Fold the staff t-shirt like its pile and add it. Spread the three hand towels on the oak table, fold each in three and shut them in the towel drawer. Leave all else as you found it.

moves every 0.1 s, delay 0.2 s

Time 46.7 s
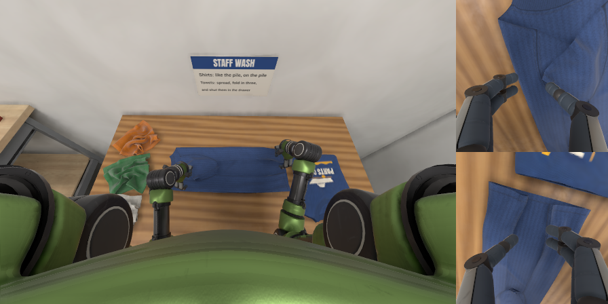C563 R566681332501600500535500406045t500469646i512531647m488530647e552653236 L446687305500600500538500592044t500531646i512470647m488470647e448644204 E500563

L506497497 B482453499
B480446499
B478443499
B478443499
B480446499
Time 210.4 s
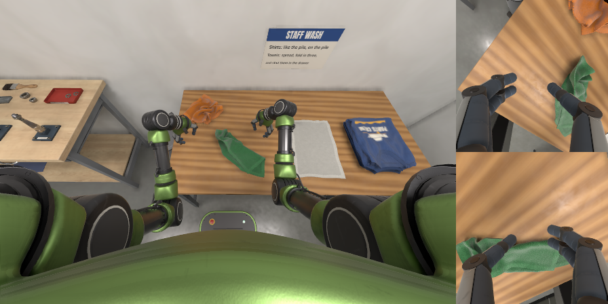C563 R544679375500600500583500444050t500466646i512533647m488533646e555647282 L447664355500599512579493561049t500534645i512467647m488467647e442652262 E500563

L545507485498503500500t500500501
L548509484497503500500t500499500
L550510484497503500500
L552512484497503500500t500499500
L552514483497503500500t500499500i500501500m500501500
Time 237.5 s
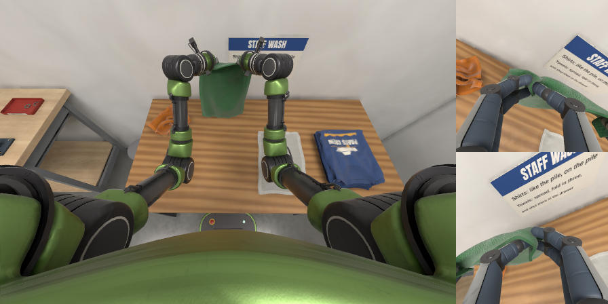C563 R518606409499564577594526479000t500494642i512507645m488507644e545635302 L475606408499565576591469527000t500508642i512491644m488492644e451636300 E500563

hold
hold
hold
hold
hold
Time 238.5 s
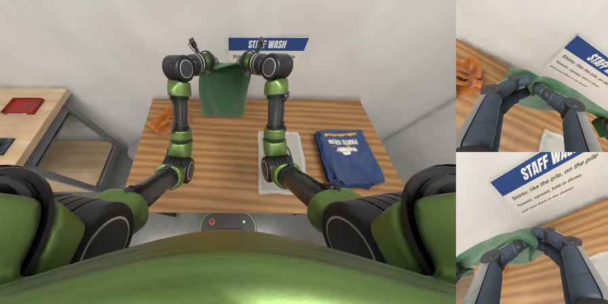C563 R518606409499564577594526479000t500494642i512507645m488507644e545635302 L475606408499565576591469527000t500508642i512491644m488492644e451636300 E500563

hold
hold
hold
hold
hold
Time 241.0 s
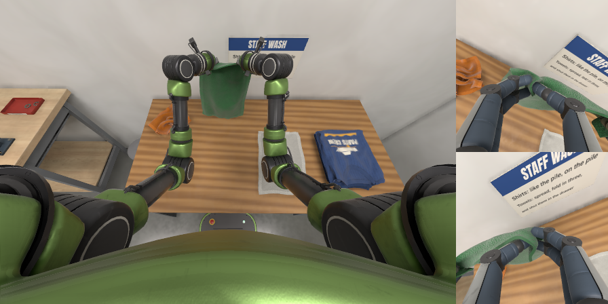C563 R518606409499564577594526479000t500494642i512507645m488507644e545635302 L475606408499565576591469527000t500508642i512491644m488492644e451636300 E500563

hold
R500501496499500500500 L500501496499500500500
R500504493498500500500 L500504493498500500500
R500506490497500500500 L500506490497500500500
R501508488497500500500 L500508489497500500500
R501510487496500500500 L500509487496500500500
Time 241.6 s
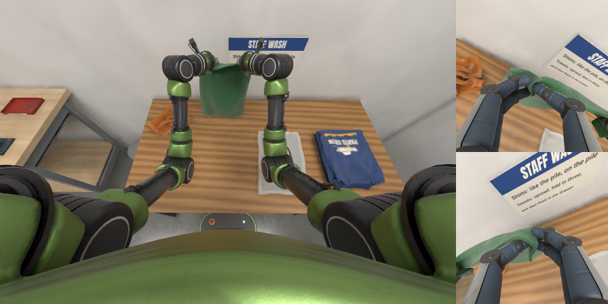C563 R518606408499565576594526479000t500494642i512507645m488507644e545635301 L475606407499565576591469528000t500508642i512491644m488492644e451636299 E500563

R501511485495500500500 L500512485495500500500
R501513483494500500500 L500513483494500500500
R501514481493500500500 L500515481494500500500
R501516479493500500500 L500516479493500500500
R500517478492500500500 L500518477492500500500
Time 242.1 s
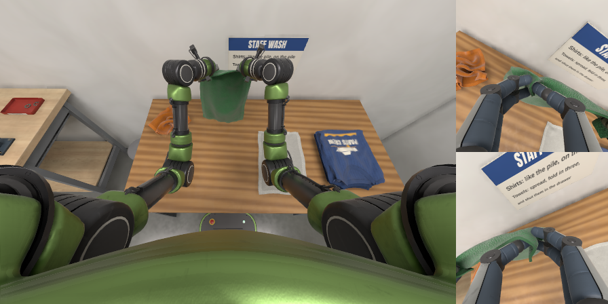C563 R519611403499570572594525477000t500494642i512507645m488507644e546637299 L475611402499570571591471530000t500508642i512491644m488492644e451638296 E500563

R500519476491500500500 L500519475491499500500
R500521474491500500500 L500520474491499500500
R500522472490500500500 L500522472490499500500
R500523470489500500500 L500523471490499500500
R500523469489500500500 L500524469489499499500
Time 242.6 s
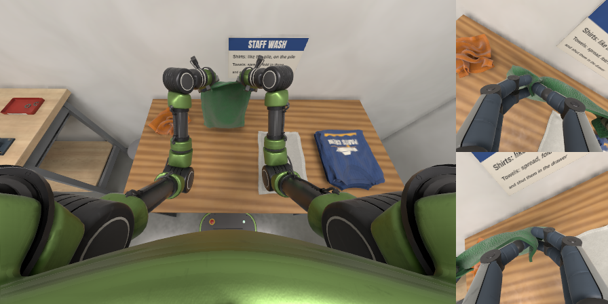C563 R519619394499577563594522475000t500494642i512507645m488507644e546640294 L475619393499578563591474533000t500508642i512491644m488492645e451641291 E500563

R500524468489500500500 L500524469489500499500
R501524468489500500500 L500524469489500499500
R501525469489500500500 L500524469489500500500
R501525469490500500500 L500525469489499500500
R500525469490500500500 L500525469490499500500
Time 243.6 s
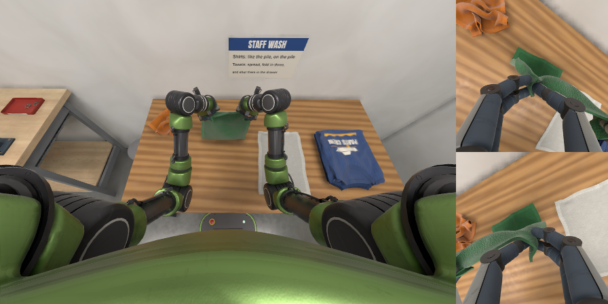C563 R519640369500592538594513470000t500494642i512507645m488507644e548648278 L476640368499592539590484541000t500508642i512491644m488491645e449649275 E500563

R500526469492500500500 L500526469492499500500
R500526469492500500500 L500526469492499500500
R500526469492500500500 L500526469492499500500
R500526469493500500500 L500526469492500500500
R501526469493500500500 L500526469493500500500
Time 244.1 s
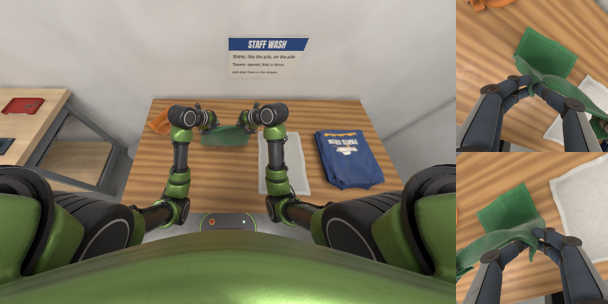C563 R519651356500596528594509469000t500494642i512507645m488506644e550651268 L476651356499596528590488543000t500508642i512491645m488491645e447652265 E500563

R501526469494500500500 L500526470494500500500
R501526469494500500500 L500526470494500500500
R500526470494500500500 L500526470494500500500
R500526470495500500500 L500527469495500500500
R500527470495500500500 L499527469495500500500
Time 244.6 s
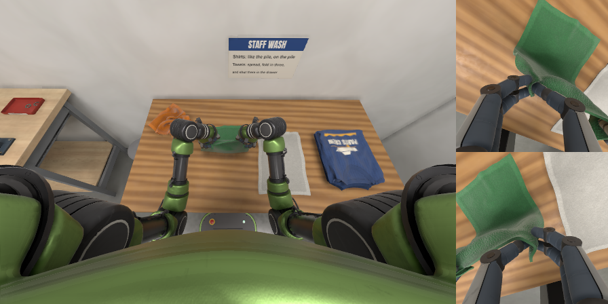C563 R520662344500598518595506468000t500494642i512507645m488506644e552653256 L476662343499598518589492544000t500508642i512491645m488491645e445654253 E500563

R500527469495500500500 L499527469495500500500
R500527470495500500500t500517491 L500527470495500500500
R500526470495500500500 L500527470495500500500
R501526470495500500500 L500527470495500500500
R501526470495501500500 L500526470495499500500
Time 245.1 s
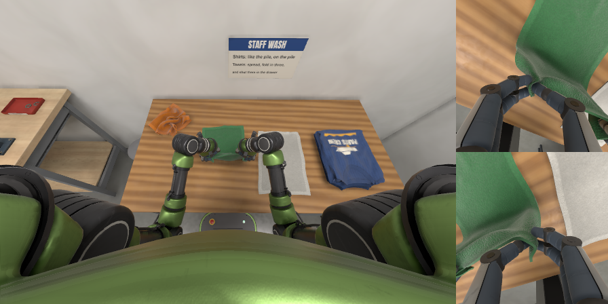C563 R520674331500599511595503468000t500494642i512507645m488506644e555654243 L476674331500599511589495544000t500508642i512491645m488491645e442654240 E500563

R501525470496501500500 L500525471496499500500
R500524471497500500500 L500524471497500500500
R500522473498500501500 L499522473498500500500
R500521475498500501500 L499520474498500500500
R501519477498500500500 L500519477498500500500m500515493
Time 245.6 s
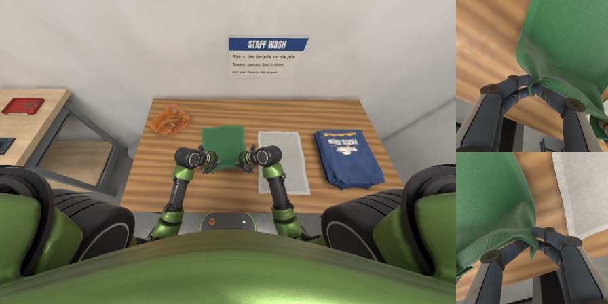C563 R520685319500600504594501467000t500495642i512507645m488507645e558653231 L476685319500600505589498545000t500508642i512491645m488491645e439652228 E500563

R501517479498500500500 L500517479
R500516481 L500516481498500500500
R500514483499500500500 L500514482
R500513484499500500500 L500513485
R500511486499500500500 L499511486499500500500
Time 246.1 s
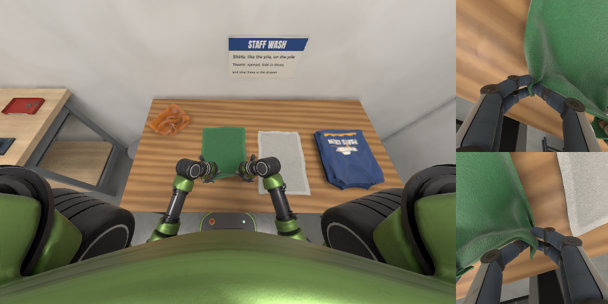C563 R520693310500600502594501467000t500495642i512507645m488507645e562650222 L476693310500600502589499545000t500508642i512491645m488491645e436650219 E500563

R500509488 L499509489
R500507491499500500500m500486493 L500507490
R501504494 L500505494
hold
hold
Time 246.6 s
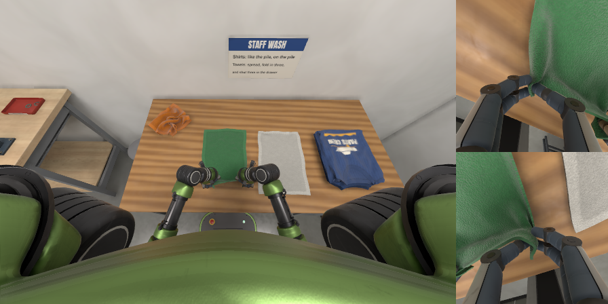C563 R520697305500600500595500467000t500495642i512507645m488507645e564649218 L476697304500600500589500545000t500508642i512491645m488491645e433648215 E500563

hold
R499502499 L499504498499501500500
R498504497500499500500 L499508497499501501500
R497507496 L498512496499502501500
R497508495500498500500 L498514496499502502500
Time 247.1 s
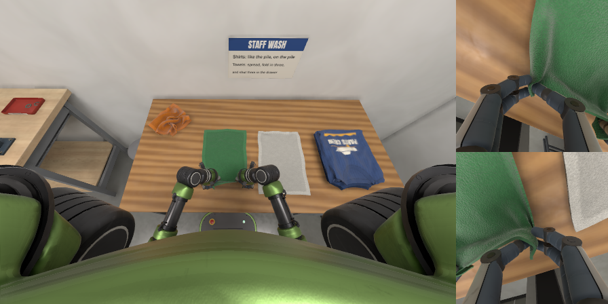C563 R520698304500600500595500467000t500495642i512507645m488507645e564648217 L476699303500600500589500545000t500508642i512491645m488491645e433648214 E500563

R497508496500498500500 L498515496
R497507496500498500500t500514492i500487494m500488494 L498513496500502501500t500484492i500514494m500514493
Rt500511495i500491496m500491496 L498509497t500485493m500513494
Rt500509496i500492497m500492497 Lt500487494i500511495m500511495
Rt500505498i500495498m500496498 Lt500492497i500508497m500507497
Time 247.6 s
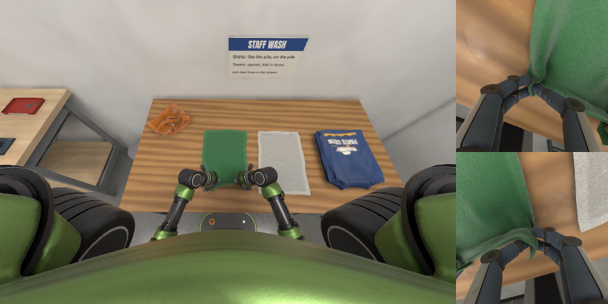C563 R519701302500600500595500470000t500494642i512507645m488507645e565648217 L475704302498600499591502542000t500507642i512491645m488491645e433648214 E500563

R501500499t500496501i500503500m500503500 Lt500494498i500506498m500506498
R503500499t500490503i500507501m500508501 L499500499t500497500i500503499m500503499
R503500499t500489504i500508502m500508502 Lt500505502i500497500m500497500
R503500499t500489503i500509502m500509502 L498500499t500510503i500492501m500492501
R503499499t500494501i500506501m500506501 L497500498t500510503
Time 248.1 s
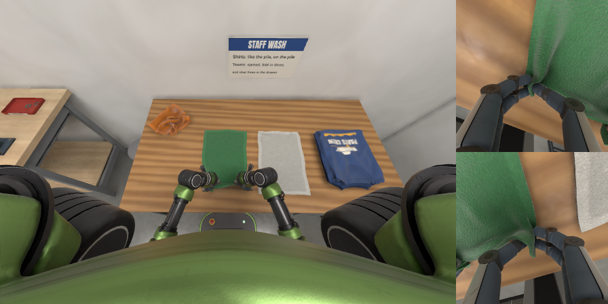C563 R519702302500600500595500470003t500490643i512510645m488510645e566648216 L475705302498600499591502542000t500508642i512491645m488491646e433648213 E500563

R504499499t500495500i500505500m500505500 L497500498t500512502i500492501m500491501
R504499498 L497500498t500509501m500495500
R504500498t500496500i500504500m500505500 L497500499t500511500i500495500m500495500
R504500498 L496500499t500509500i500496500m500496500
Rt500495500i500505500m500505500 L496500499t500509500i500495500m500495500
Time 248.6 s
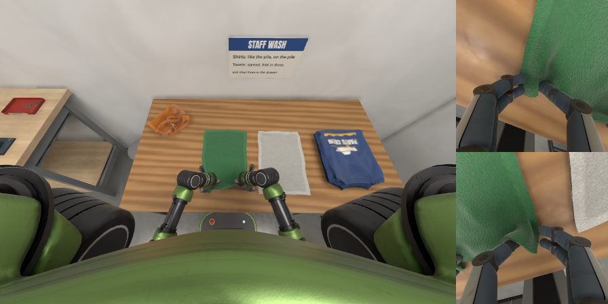C563 R520702302500600500595500470024t500479646i512520647m488519647e565648215 L474705301498600499591502542023t500521646i512481646m488481647e433647212 E500563

R503500499t500497500 L497500498t500508500i500494500m500494500
R504500499t500495500i500505500m500505500 L497500498t500506500
R504500499 L497500498t500506499i500494500m500495500
L497500498t500504500
L497500498t500505500i500495500m500495500
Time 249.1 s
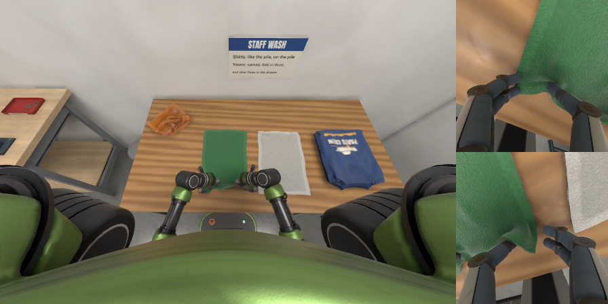C563 R522702301500600500595500470037t500472646i512526647m488527647e565647214 L473705301498600499591502542043t500534645i512474646m488474646e434647211 E500563

L496500498t500503500
R501500499 Lt500501500
R506500498 L498495499t500498500i500503500m500503500
R512501497 L499489499t500491499i500507499m500508499
R516501495 L499484499t500484498i500512498m500512498
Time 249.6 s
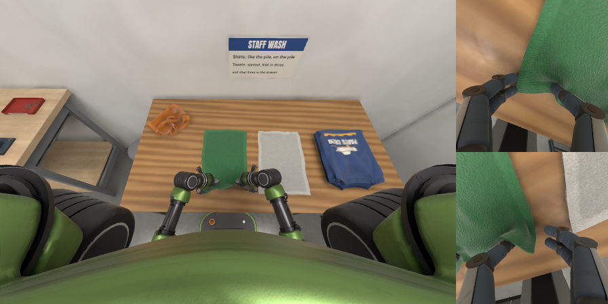C563 R523702301500600500595500470040t500471646i512528647m488528647e564647214 L471705300498600499591502542053t500538645i512469646m488469646e434646210 E500563

R518502495 L500483499t500498500i500497500m500496500
R518501494 L500483500t500503501i500493501
R518501493 L500484500
R518500492 L498485501
R517500492 L496485502
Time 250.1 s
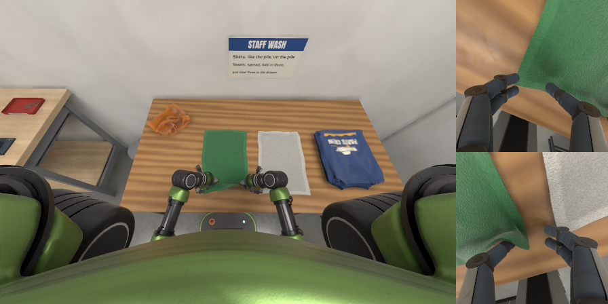C563 R529702299500600500595500470040t500471646i512528647m488528647e561646210 L471699300498600499591502542044t500532645i512470646m488470646e434646210 E500563

R517500491 L493486503
R516500490 L491486504
R516499489 L489487505
R515498489t500499500i500501500m500501500 L488488506
R514493491 L490489508500499500500
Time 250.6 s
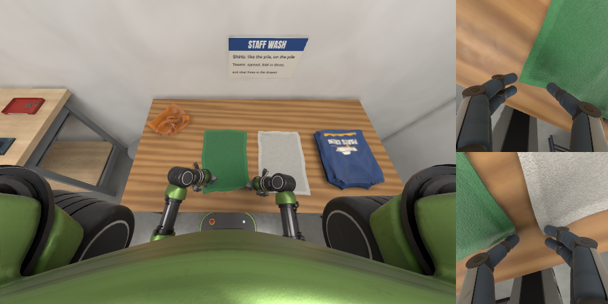C563 R536702296500600500595500470040t500471646i512528647m488528647e555644205 L469693301498600499591502542047t500533645i512468646m488468646e436647210 E500563

R513486495500501500500t500498500i500503500m500502500 L491492510500498500500
R512478498500503500500 L492492513500497500500
R511473501500504500500 L491492516500496500500
R507471505500506500500 L490490519500495500500
R504471510500507500500 L489489521500494500500
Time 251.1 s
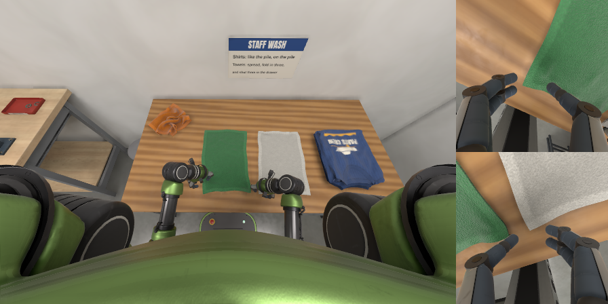C563 R542697293500600500595500468044t500469646i512530647m488530647e549642202 L465689305498600499590502544047t500533645i512468646m488468646e440648213 E500563

R501472519500508500500 L488489522500494500500t500499500i500501500m500501500
R500473528500508500500 L488489523501494499500
R499476537500508500500 L488488523501494499500
R498479545500508500500 L488488523501494499500
R497483550500508500500 L488488522500495500500
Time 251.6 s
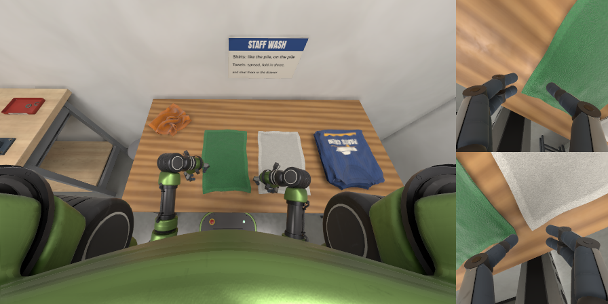C563 R543686300500600500591500459045t500469646i512531647m488530647e549645207 L460684314499600499586501551046t500532645i512469646m488469646e443651221 E500563

R497486552500507500500 L489490520500495500500
R497490547500506500500 L491491517500496500500
R498494539500505500500 L493493512500497500500
R499497524 L495495507500498500500
hold
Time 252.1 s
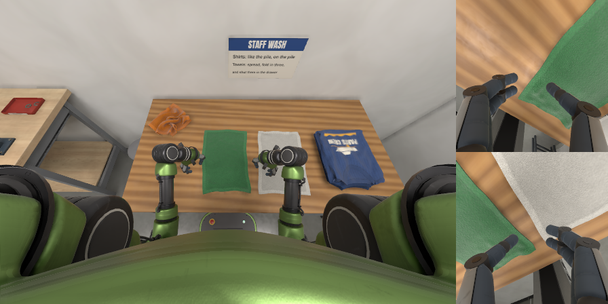C563 R542680320500600500586500450045t500469646i512531647m488530647e553652228 L455680322500600500582500557046t500532645i512469646m488469646e444653230 E500563

hold
hold
hold
hold
hold
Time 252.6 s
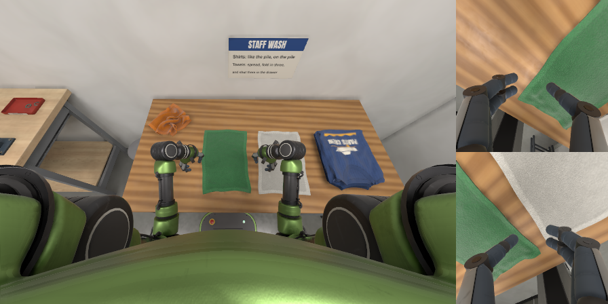C563 R542679325500600500585500448045t500469646i512531647m488530647e554653235 L454679323500600500581500558046t500532645i512469646m488469646e444653233 E500563

hold
R499500499 L500500499
hold
hold
L500500499
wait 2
R499499508500499500500 L504499505501502500500t500498500i500501500m500501500
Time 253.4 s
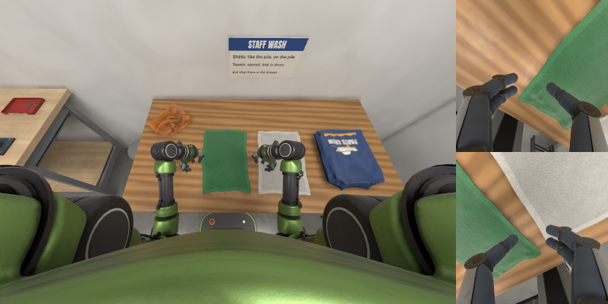C563 R542679325500600500585500448045t500469646i512531647m488530647e554653234 L454679323500600500581500558046t500532645i512469646m488469646e444653232 E500563

R498498518500498500500i500499500 L507499511501505500500t500495499i500504499m500504499
R496497532500496500500 L513498521501509500500t500498500i500501500m500501500
R495497543500495500500t500501500m500499500 L517498528500512500500t500496499i500504500m500504500
R493497553500494500500 L521497534500515500500t500502501i500499501m500500501
R492497558500494500500i500499500 L523496537500517500500t500502501
R492496560501494500500 L524496538500517500500i500499500
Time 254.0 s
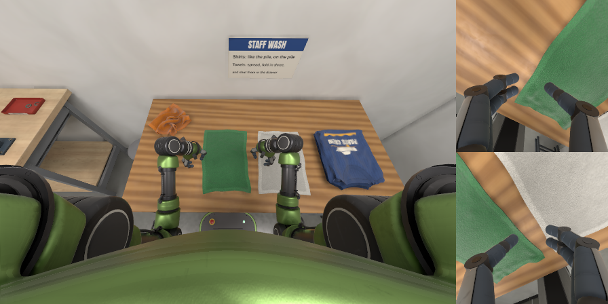C563 R541679334500600500587500451044t500469646i512530647m488530647e554654245 L458679329500600500586500551040t500529645i512471646m488471646e444654240 E500563

R492496560501494500500t500501500m500499500 L524496538500517500500t500501500
R492495559501494500500 L524496538500517499500t500499500
R492495559501493500500t500502500i500498500 L524495538501518499500i500501500m500501500
R492495557501493500500t500501500i500499500 L523496537501517499500
R493496554501494500500 L522496535501516500500
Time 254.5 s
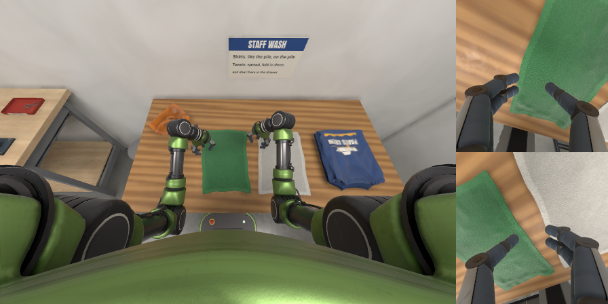C563 R537678358500600500591500459042t500470646i512529647m488529647e554651269 L467678345500600500596500529042t500530646i512471646m488471647e445653259 E500563

R494496545501495500500 L518497528500513500500
R496497534 L514497521500510500500
R498497520501498500500 L508498512
hold
hold
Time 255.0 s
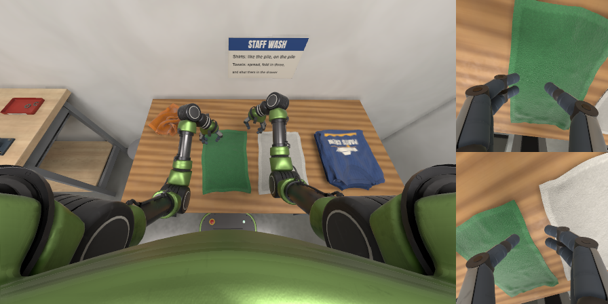C563 R534677379500600500594500467040t500471646i512528647m488529647e553643289 L476677358500600500600500508040t500529646i512472646m488472647e448649275 E500563

L500499499
hold
R500500499
B502501504
B509504515
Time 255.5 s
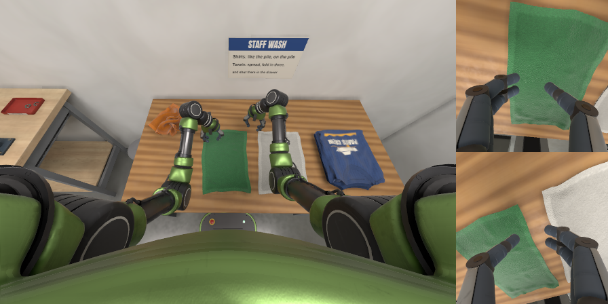C563 R534676381500600500595500467040t500471646i512528647m488529647e553642292 L477677360500600500600500506040t500529646i512472646m488472647e448648278 E500563

B518509531
B526513547
B533517559
B537520566
B538521568
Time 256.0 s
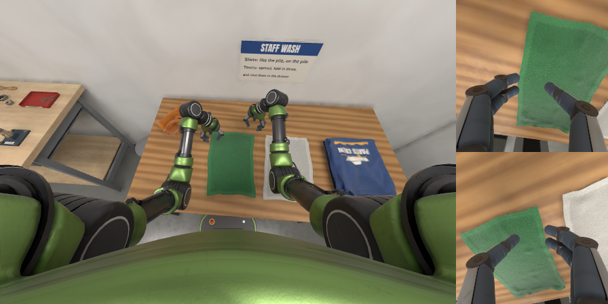C563 R533676383500600501595500467040t500471646i512528647m488529647e551642294 L476676361499600500600501506040t500529646i512472646m488472647e447648280 E500563

R499498497500500500500 B537520566
B533517560
B527514550
B519510536
B511505520
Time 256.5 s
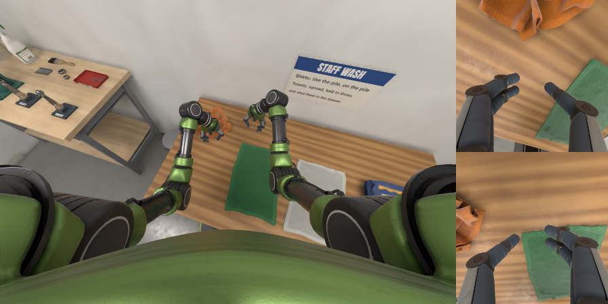C563 R534677381500600500595500467040t500471646i512528647m488529647e553642290 L477677360500600500600500506040t500529646i512472646m488472647e449648276 E500563

hold
hold
hold
hold
hold
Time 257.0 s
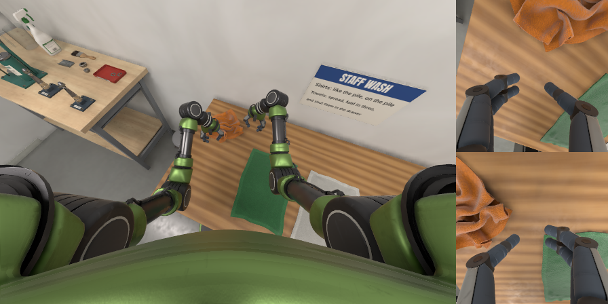C563 R534676381500600500595500467040t500471646i512528647m488529647e553642291 L477676360500600500600500506040t500529646i512472646m488472647e448648277 E500563

hold
hold
hold
hold
hold
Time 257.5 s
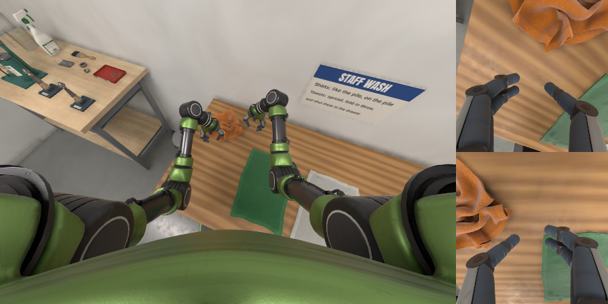C563 R534677381500600500595500467040t500471646i512528647m488529647e553642291 L477677360500600500600500506040t500529646i512472646m488472647e448648277 E500563

hold
hold
R497499500501502501500 L501500499501498499500
R494499500501503502500 L502499499501496498500
R491500500502505503500 L503499499502493497500
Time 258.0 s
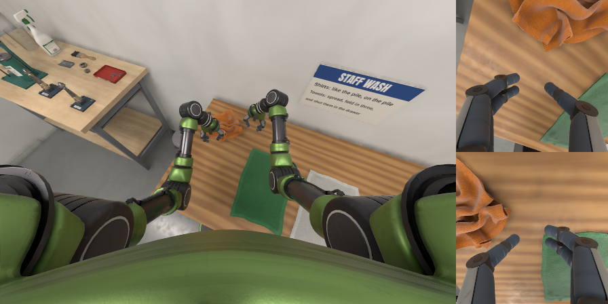C563 R534677381500600500595500467040t500471646i512528647m488529647e553642292 L476677360500600500600500506040t500529646i512472646m488472647e448648277 E500563

R489500501503507504500 L504500501502491496500
R486501503504509505500 L505501502503488494500
R484502504505510506500 L506502504503486493500
R482504504505512507500 L507503505504484492500
R481505504506514508500 L508505507504483492500
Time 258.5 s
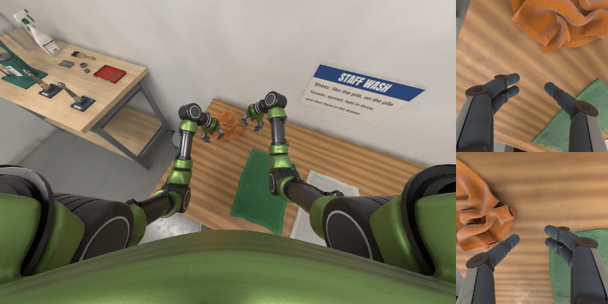C563 R531677382497600503592504462040t500471646i512528647m488529647e552643290 L478677361503600502599496514040t500529646i512472646m488472647e448649275 E500563

R480507505507515508500 L509506509505481491500
R479510505507515509500 L510508511505480491500
R479512506507515509500 L511510513506479490500
R481514506507516509500 L511512514505479490500
R482515506507516509500 L511515515505479490500
